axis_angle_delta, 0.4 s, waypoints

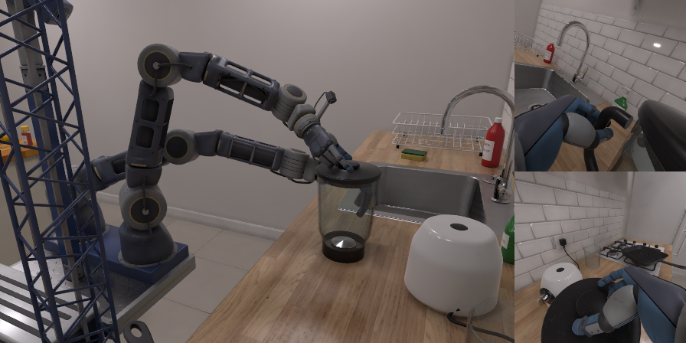R 324 -651 231, 20 -71 -67, -97 -26 -1, 45, tips 14 -1 104, 14 76 106, 5 37 55, -8 35 49. L 428 -691 139, -53 -81 -26, -84 54 0, 1, tips 12 -31 104, 18 -44 104, 3 -46 104, -11 -50 102. Camera -488 -830 491, 85 43 -32, 44 -90 -2

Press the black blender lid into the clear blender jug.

right position: -0.2 0.9 1.9; rotation: -0.74 -0.59 0.32 0.1; gripper: 4.4; thumb: -0.1 0.1 0.0; index: -0.1 0.2 0.0; middle: 0.0 -0.1 0.6; ring: 0.0 -0.1 0.6
left position: -0.1 0.0 0.0; gripper: 0.0; thumb: 0.1 -0.5 -0.2; index: -0.1 0.2 -0.1; middle: 0.0 0.1 -0.1; ring: 0.0 0.2 0.0
